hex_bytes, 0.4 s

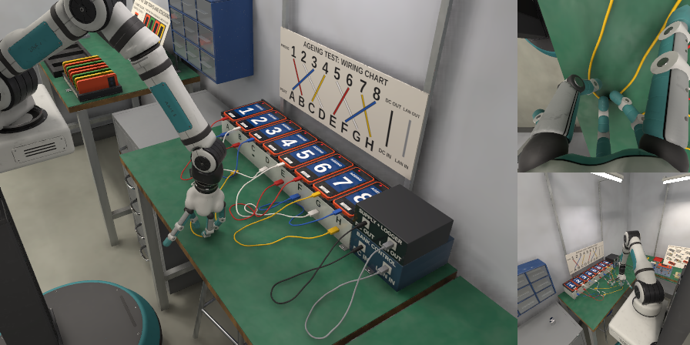R -161 843 967, -14 99 9, 85 17 -49, 20, tips 0 -17 147, 109 -35 133, 10 16 147, -11 14 147, -109 -36 133. Base. Camera 861, -1 57 82, 100 1 0

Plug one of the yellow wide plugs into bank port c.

7CB82A7F6800800800D928008008008008008008087EA7F7800800800800800800800800800
